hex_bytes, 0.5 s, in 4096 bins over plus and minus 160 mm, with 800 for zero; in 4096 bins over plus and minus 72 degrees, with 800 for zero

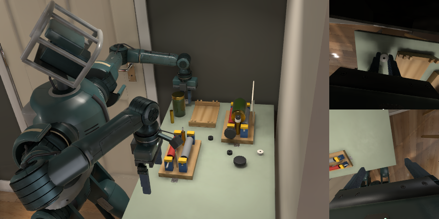R -96 687 762, 0 100 -1, -23 -1 -97, 110. L 22 921 1534, 0 100 0, 95 0 -32, 22. Base. Camera 957, -5 53 85, 100 9 0

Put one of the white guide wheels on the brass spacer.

80080080080080080000063B86D2ED7FE7FA8D8FFA800800800
